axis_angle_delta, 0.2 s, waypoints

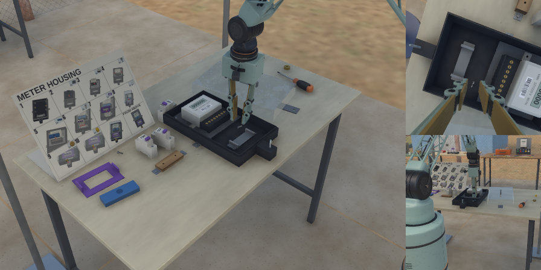R 816 -50 68, 0 0 -100, 98 21 0, 32. Camera 82 963 966, 52 -58 -62, -74 -67 0

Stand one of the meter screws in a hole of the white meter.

position: 0.1 0.1 -0.2; rotation: 0.03 -0.03 -1.00 11.5
